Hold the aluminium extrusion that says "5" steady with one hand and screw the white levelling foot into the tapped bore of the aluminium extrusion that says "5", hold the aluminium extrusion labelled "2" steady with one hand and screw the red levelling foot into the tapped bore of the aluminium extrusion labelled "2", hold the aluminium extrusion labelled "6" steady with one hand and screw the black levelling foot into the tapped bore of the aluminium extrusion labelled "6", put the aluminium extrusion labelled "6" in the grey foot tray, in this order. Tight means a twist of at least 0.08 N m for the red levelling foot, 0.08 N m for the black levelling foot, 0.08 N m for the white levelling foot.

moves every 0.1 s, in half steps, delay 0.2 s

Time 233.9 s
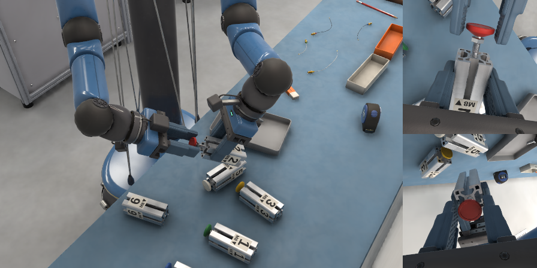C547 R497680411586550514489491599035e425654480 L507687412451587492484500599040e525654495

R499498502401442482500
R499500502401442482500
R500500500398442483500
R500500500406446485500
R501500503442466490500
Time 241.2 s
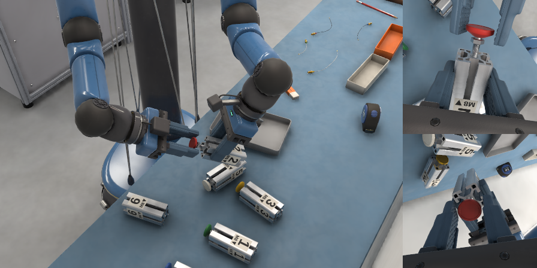C547 R497680411585550514495481598035e426654480 L507687412451587492484500599040e525654495

R499498502401440482500
R500500500400442484500
R500500500398442483500
R499500502398442483500
R499498502423454487500
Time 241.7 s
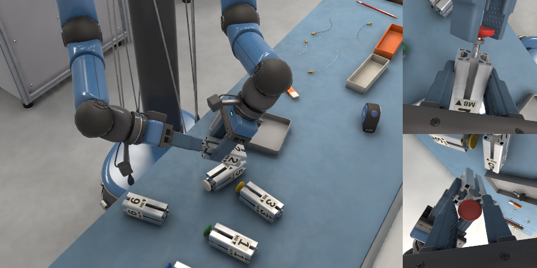C547 R497680411585550515453561563035e426654479 L507687412451587492484500599040e525654495

R499498502465478493500
hold
R500500500
hold
R500500500500500500491
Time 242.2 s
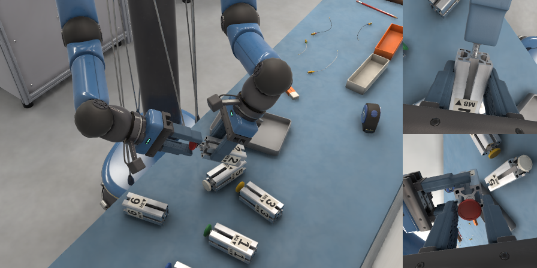C547 R497680411585550515450587495035e426654479 L507687412451587492484500599040e525654495

hold
hold
hold
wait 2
R499500502522514505500
R499498502563538513500
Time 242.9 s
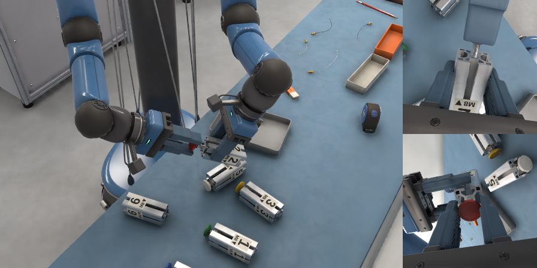C547 R497680411586550515451587495029e426654479 L507688412451587492484500599040e525654495

R499498502591552516500
R500500500597558517500
R500500500599558518500
R499498502602558517500
R499498502600558516500
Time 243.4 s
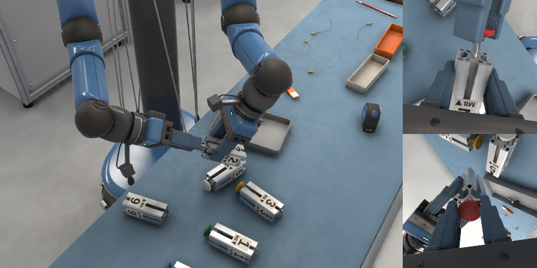C547 R497680411586550515450570551029e426654479 L507687412451587492484500599040e525654495

R499498502600558516500
R500498500600558516500
R500498500602558517500
R500500500602558517500
R500500500599558518500
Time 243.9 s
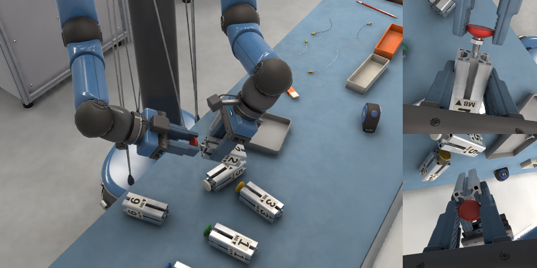C547 R497680411586549514498476597029e425654480 L507687412451587492484500599040e525654494

R500500500599558518500
R499498502600558516500
R499498502600558516500
R500498500600558516500
R500500500600558516500
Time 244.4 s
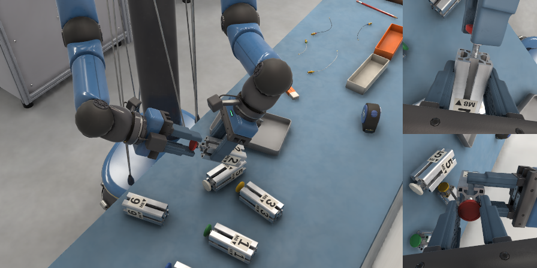C547 R497680411586550514546414524029e426654480 L507687412451587492483500599040e525654495

R500500500601558519500
R500500500601560519500
R500500500600560516500
R499500502600558516500
R499498502599558518500
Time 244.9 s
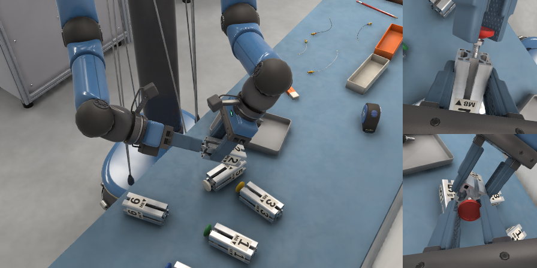C547 R497680411585550514542451424029e426654479 L507688412451587492483500599040e525654495

R500498500599558518500
R500500500600558516500
R500500500600560516500
R499498502599560518500
R499498502577546513500
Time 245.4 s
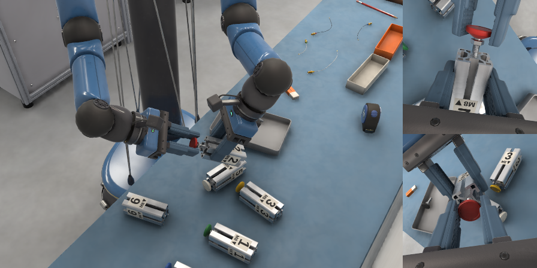C547 R497680411585550515490542410029e426654479 L507688412451587492483500599040e525654495

R499500502537522506500
hold
hold
R500498500500500500507
hold
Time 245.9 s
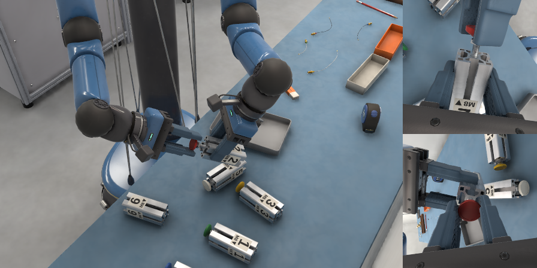C547 R497680411585550514461579453029e426654479 L507687412451587492484500599040e525654495

hold
hold
R499500502491494500500
R499500502456474493500
R500498500419454487500
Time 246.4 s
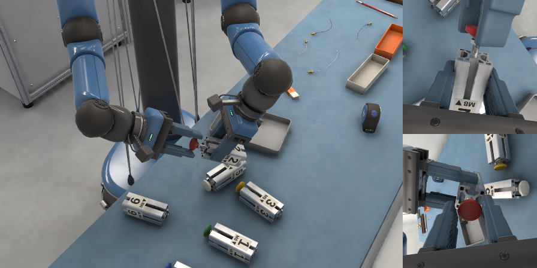C547 R497680411585550514462579452036e426654479 L507687412451587492484500599040e525654495

R500498500403444483500
R501500503400442484500
R499500502400442484500
R500498500400442484500
R500498500400440484500
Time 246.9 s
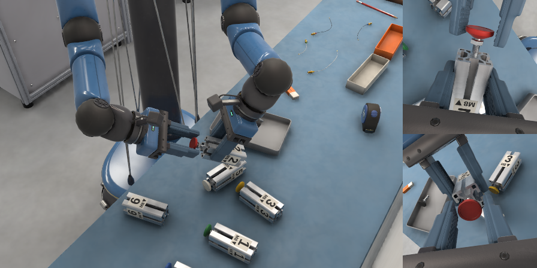C547 R497680411585550514505518402036e426654480 L507687412451587492484500599040e525654495

R500500500400440484500
R500500500401442482500
R499498502401442482500
R499498502400442484500
R500498500398442483500
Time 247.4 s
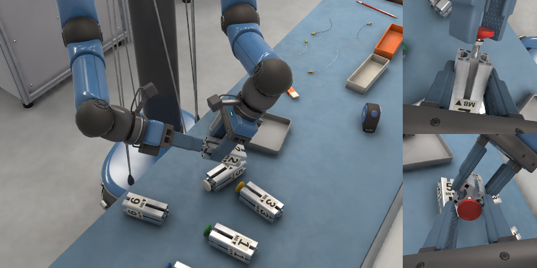C547 R497680411586550514548432445036e426654480 L507687412451587492484500599040e525654495

R500500500398442483500
R499500502400442484500
R499498502400442484500
R500498500400442484500
R500500500400442484500
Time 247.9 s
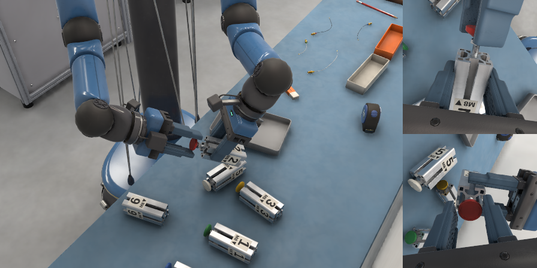C547 R497680411586550514537422551036e426654480 L507687412451587492484500599040e525654495

R502500501400442484500
R501498503400442484500
R499498502398442483500
R499500502398442483500
R500500500400442484500
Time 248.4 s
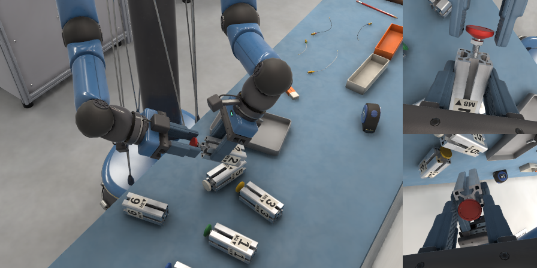C547 R497680411586549514484501599036e426654480 L507687412451587492484500599040e525654495

R500500500400442484500
R500498500400442484500
R499498502400442484500
R499498502406446485500
R499500502442466490500
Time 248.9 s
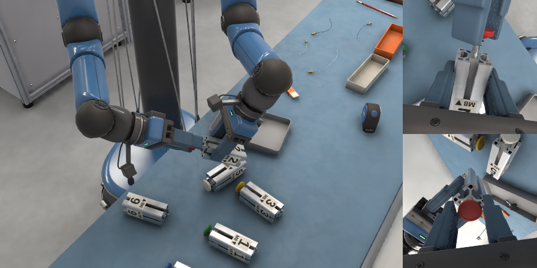C547 R497680411585550514448578535036e426654479 L507687412451587492484500599040e525654495

R500500500480488496500
hold
hold
R499498502500500500491
hold
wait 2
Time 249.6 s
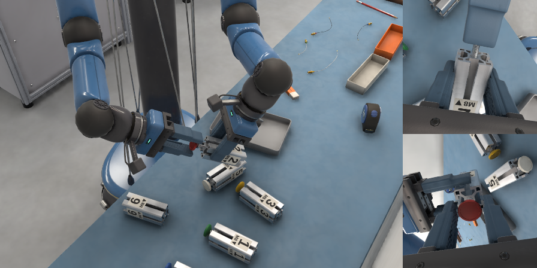C547 R497680411585550514450587494036e426654479 L507687412451587492484500599040e525654495

R500500500508504502500
R500500500544526507500
R502500501581548513500
R502498501595556516500
R499498502599558518500
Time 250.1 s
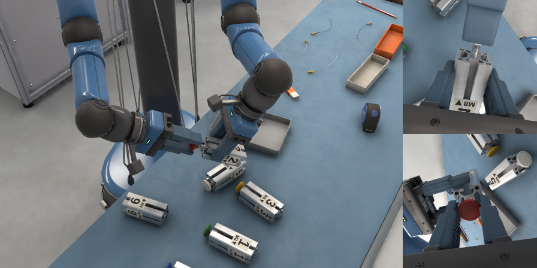C547 R497680411586550514449585511029e426654479 L507687412451587492483500599040e525654495

R499498502602558517500
R502500501600558516500
R502500501599558518500
R500500500599558518500
R500498500600558516500
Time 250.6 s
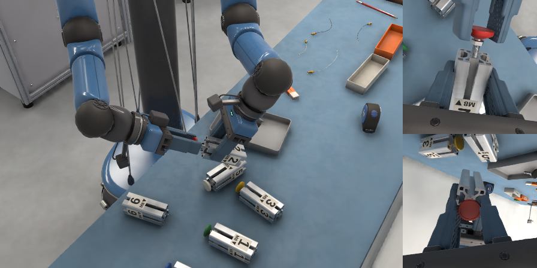C547 R497680411586550514471523593029e426654479 L507687412451587492484500599040e525654495

R500498500600558516500
R500498500600558516500
R502500501600560516500
R502500501600560516500
R501500503602558517500
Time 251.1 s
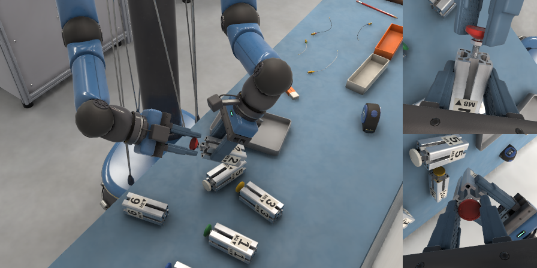C547 R497680411586550514526435572029e426654479 L507687412451587492483500599040e525654495

R500498500602558517500
R500498500600558516500
R500500500600558516500
R501500503600558516500
R501498503599558518500
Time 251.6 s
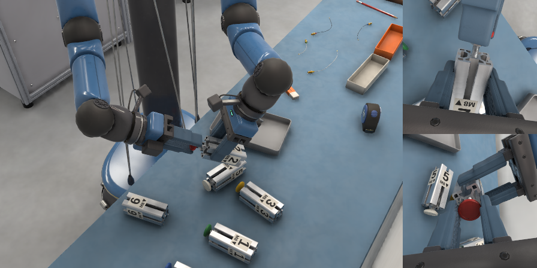C547 R497680411585550514552420469029e426654479 L507687412451587492483500599040e525654495

R502498501599558518500
R502498501600558516500
R500500500600560516500
R500500500600560516500
R500500500600558516500
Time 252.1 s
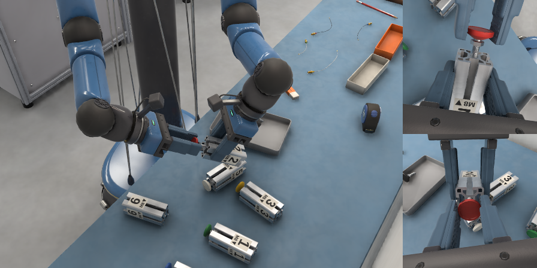C547 R497680411585550514524486404029e426654479 L507687412450587492483500599040e525654495

R502498501600558516500
R502498501593554517500
R501498503558534510500
hold
R500500500502502501500
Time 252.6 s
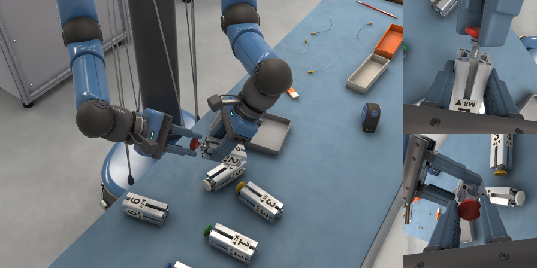C547 R497680411585550515466575443029e426654479 L507687412451587492483500599040e525654495

R500498500500500500500
R500500500500500500506
hold
hold
hold
R501498503494496499500
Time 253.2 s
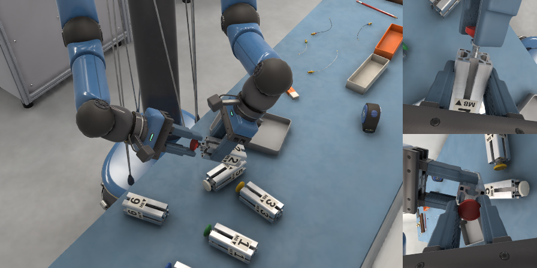C547 R497680411585550515462579452029e426654479 L507687412451587492483500599040e525654495

R499498502457476491500
R499500502420454485500
R500500500404444486500
R500498500400442484500
R500498500398440483500
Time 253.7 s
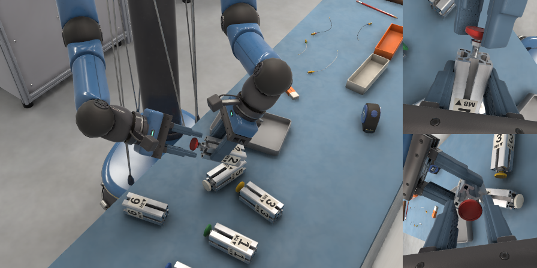C547 R497680411586550514472567431035e426654479 L507687412451587492484500599040e525654495

R499500502400442484500
R499498502401442482500
R499500502401442482500
R500500500400442484500
R500498500398442483500
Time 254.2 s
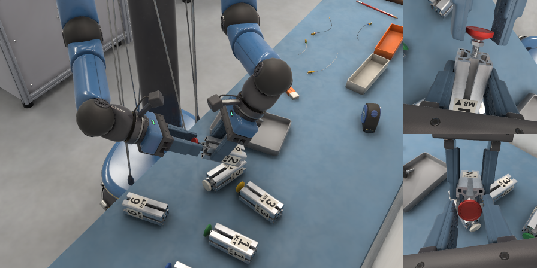C547 R498680411585550514527480406035e426654480 L507687412451587492484500599040e525654495

R502498501398442483500
R499500502400442484500
R499498502400442484500
R500498500400440484500
R500500500400440484500
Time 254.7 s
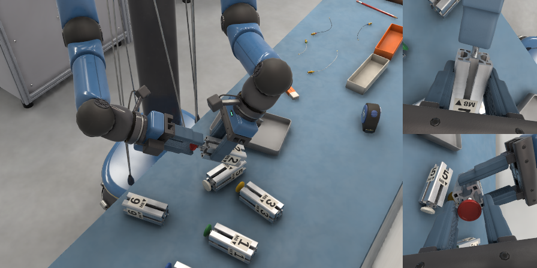C547 R498680411586550513551414498035e426654480 L507687412451587492484500599040e525654495

R500500500400442484500
R499498502400442484500
R499498502400442484500
R499498502401442482500
R500500500401442482500
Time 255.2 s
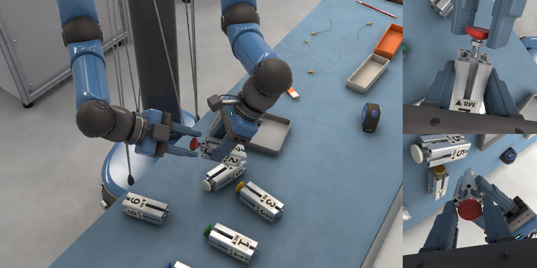C547 R498680411585550514512454588035e426654479 L507687412451587492484500599040e525654495

R500500500398442483500
R500500500398442483500
R501500503400442484500
R499498502400442484500
R499498502400442484500
